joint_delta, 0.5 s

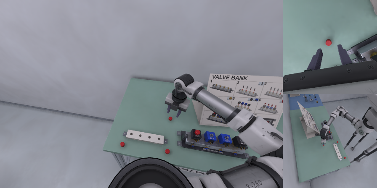R joints 73 89 -91 120 -91 90 -113, 650 -92 73, -1 0 -100, -34 -94 0, 44. Torso joints 675. Base. Camera 249 15 617, 68 13 -72, 19 -98 0

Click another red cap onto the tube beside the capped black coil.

R492493486494486491503500 B500500500
